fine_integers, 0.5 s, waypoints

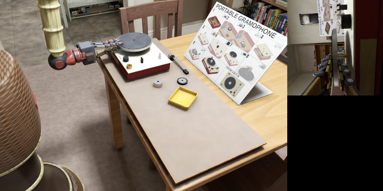R 601 180 119, 100 -1 5, 5 1 -100, 12. Base. Camera 294 -766 658, 32 69 -65, 91 -42 0
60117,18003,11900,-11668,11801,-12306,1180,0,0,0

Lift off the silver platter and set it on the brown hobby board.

60137,17828,14478,-11462,11550,-12472,0,-1,1,2
